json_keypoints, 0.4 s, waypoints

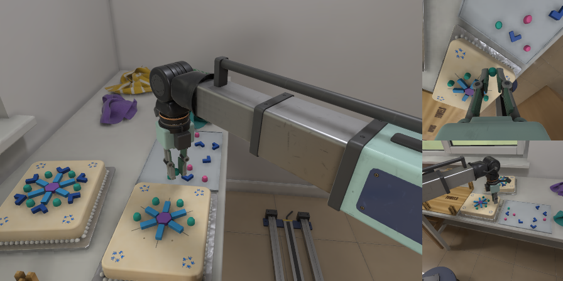R 710 165 102, 0 0 -100, 2 -100 0, 16. Base. Camera 208 379 538, 72 -44 -54, -51 -86 3
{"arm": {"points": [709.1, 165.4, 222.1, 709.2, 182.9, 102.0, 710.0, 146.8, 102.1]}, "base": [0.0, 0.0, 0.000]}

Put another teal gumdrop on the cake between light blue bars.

{"arm": {"points": [593.3, 225.2, 221.7, 594.5, 242.1, 101.7, 592.5, 208.0, 101.7]}}
